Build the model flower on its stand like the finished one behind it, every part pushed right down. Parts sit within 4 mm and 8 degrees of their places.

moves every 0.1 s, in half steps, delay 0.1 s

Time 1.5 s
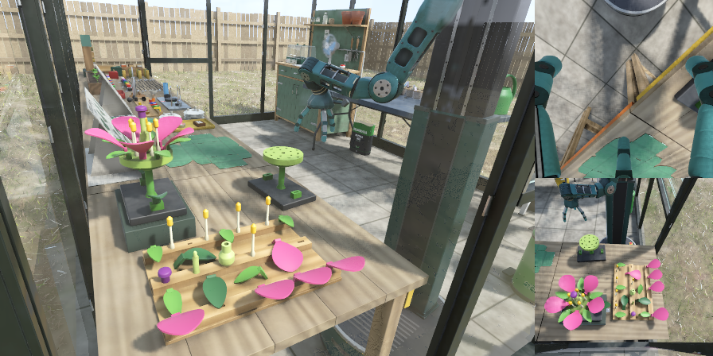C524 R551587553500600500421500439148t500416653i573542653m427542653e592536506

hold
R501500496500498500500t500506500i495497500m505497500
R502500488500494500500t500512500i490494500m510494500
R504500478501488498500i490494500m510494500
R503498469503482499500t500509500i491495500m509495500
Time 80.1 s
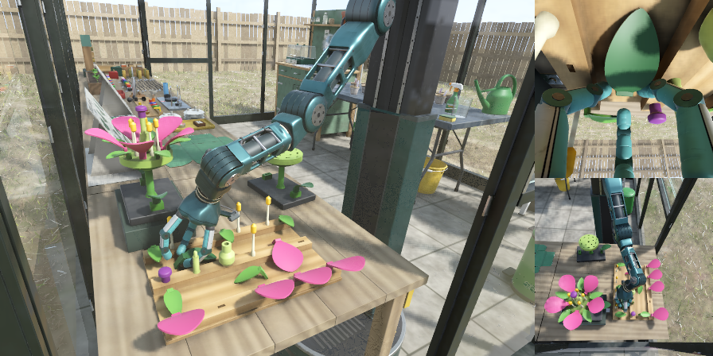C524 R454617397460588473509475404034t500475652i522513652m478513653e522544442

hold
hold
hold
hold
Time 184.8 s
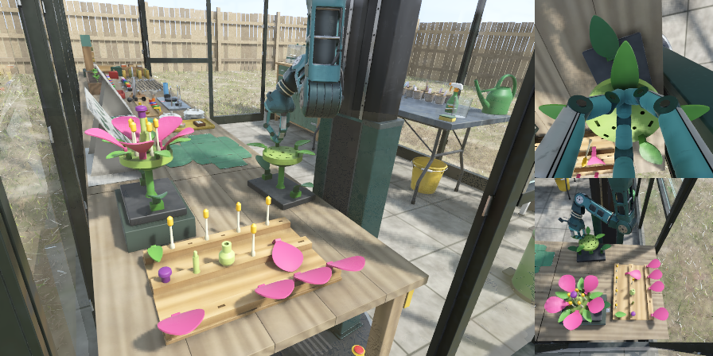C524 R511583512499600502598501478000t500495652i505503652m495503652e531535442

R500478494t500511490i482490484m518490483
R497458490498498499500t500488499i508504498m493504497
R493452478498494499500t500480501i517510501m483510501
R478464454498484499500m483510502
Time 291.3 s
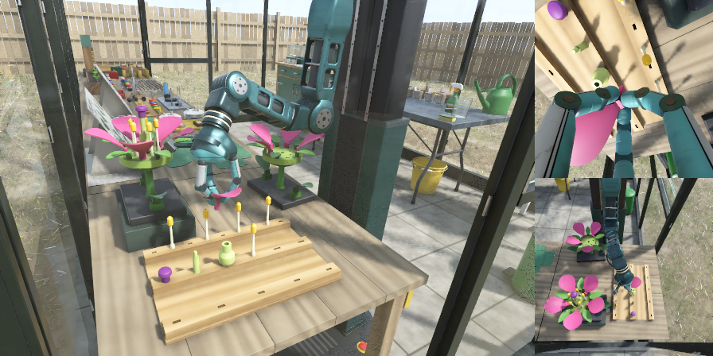C524 R473587410504600493549504587006t500485651i504503647m488507651e531550465

R500456500m509493494e500456500
R500464500m509493494e504456501
R500478500t500508496m509493494e505464504
Rm509493495
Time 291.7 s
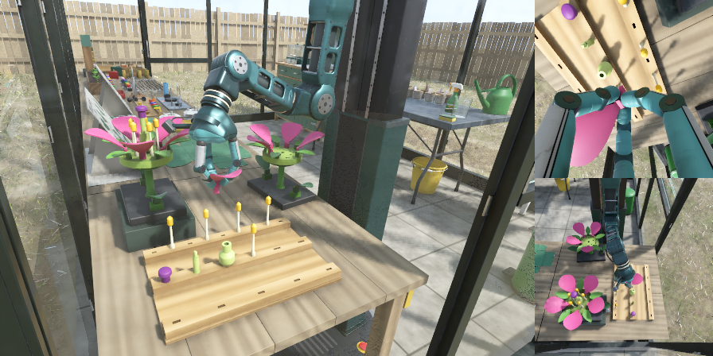C524 R473576411504600493549504587006t500485651i505503647m488507651e531540465

Rm509493495
Rm509493495
Rm509493494
Rm509493494
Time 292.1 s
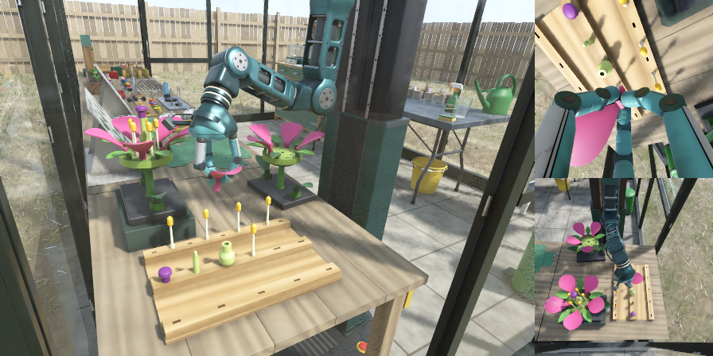C524 R473575411504600493549504587006t500485651i505503647m487507651e531538466

R500498500m509493494 B497500500
Rm509493495 B486500500
Rm509493495 B471500500
Rm509493495 B456500500
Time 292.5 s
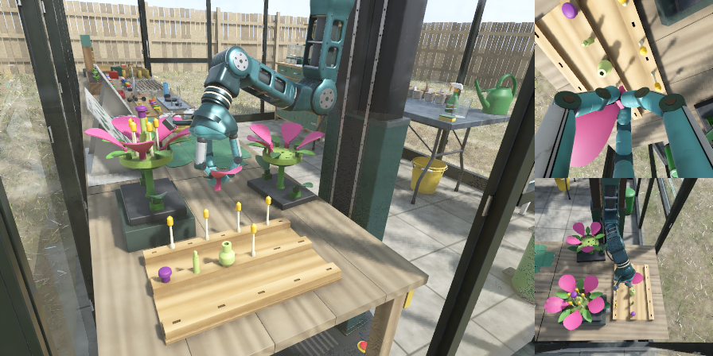C524 R474575411504600493549504587006t500485651i505503647m487507651e533538467

Rm509493495 B447500501
Rm509493495 B443500501
Rm509493495 B445500500
Rm509493495 B452500500
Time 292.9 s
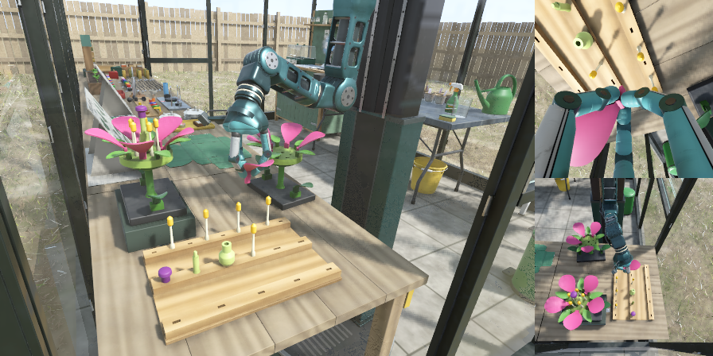C524 R493574424504600493549504587006t500485651i505503647m487507651e550538478

Rm509493495 B464500500
Rm509493495 B480500500
Rm509493495
Rm509493495
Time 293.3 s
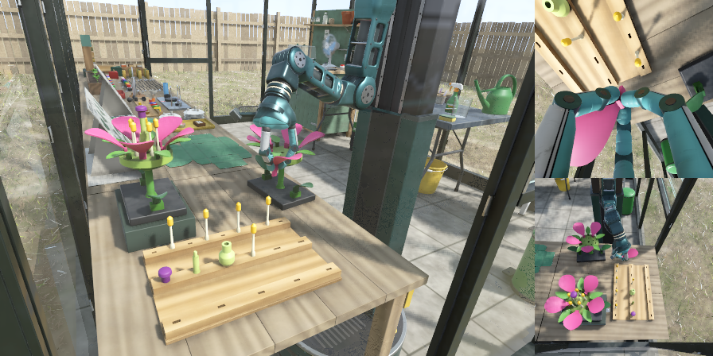C524 R506574433504600493549505587006t500485651i505503647m487507651e563538487

Rm509493495
Rm509493495
Rm509493495
Rm509493495
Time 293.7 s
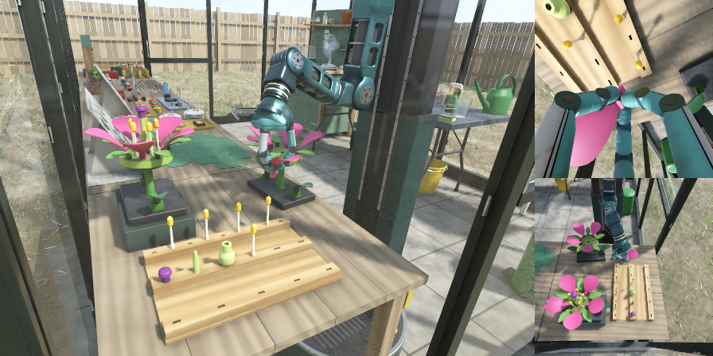C524 R505575432504600493549504587006t500485651i505503647m487507651e563538487

Rm509493495
Rm509493495
Rm509493495
Rm509493495
